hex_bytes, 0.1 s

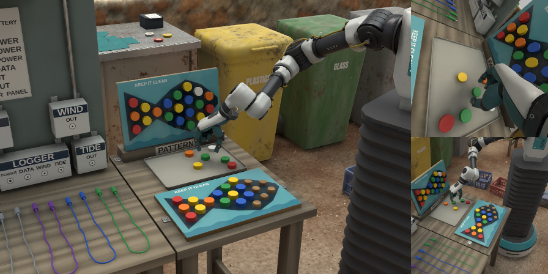R 13 793 1550, -2 100 0, -99 -2 13, 28, tips 15 17 124, 15 76 126, 6 43 74, -10 40 66, -21 39 60. Base. Camera 850, 0 44 90, 100 -1 0

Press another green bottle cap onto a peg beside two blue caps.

7C982583A8097FC851B6B800800800800800800800800800800800800800800800800800800
